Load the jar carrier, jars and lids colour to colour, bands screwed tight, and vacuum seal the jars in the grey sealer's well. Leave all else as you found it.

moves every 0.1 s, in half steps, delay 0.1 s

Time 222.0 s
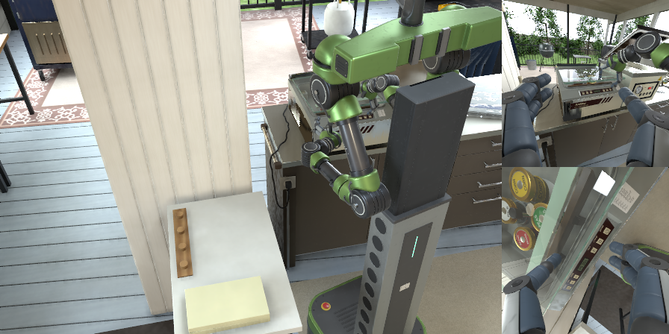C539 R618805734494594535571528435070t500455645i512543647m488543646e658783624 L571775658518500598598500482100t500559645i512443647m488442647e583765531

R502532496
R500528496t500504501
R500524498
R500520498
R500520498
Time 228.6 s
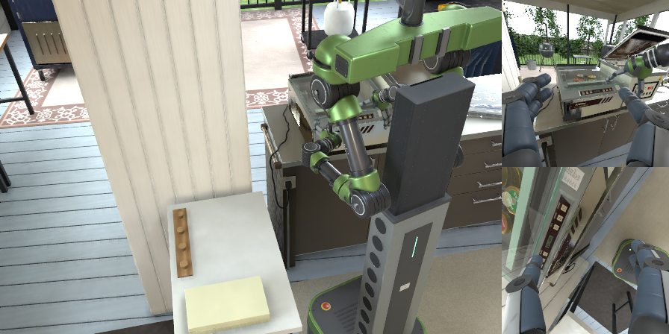C539 R625802708494594534571528435126t500425646i512574647m488574646e666779598 L571775658518500598598500482100t500559645i512443647m488442647e583765531

hold
hold
hold
hold
hold
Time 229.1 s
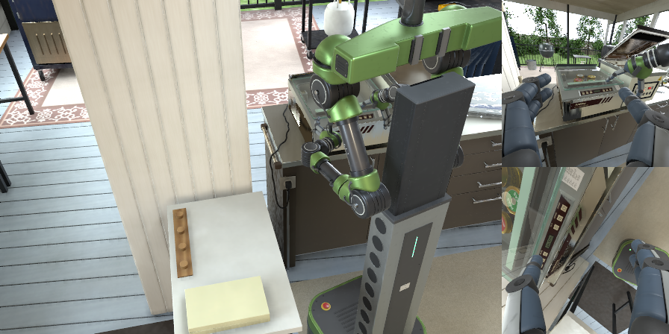C539 R625802708494594534571528435126t500425646i512574647m488574646e666779598 L571775658518500598598500482100t500559645i512443647m488442647e583765531

hold
hold
hold
hold
hold
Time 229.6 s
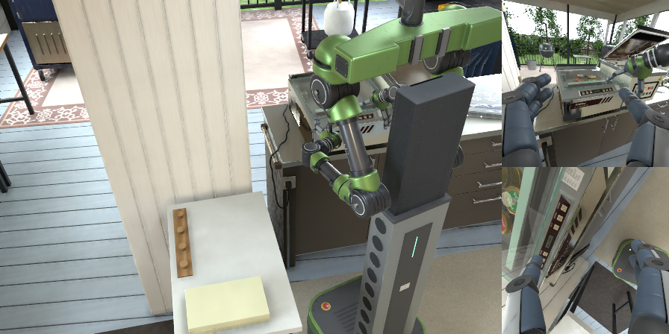C539 R625802708494594534571528435126t500425646i512574647m488574646e666779598 L571775658518500598598500482100t500559645i512443647m488442647e583765531

hold
hold
hold
hold
hold
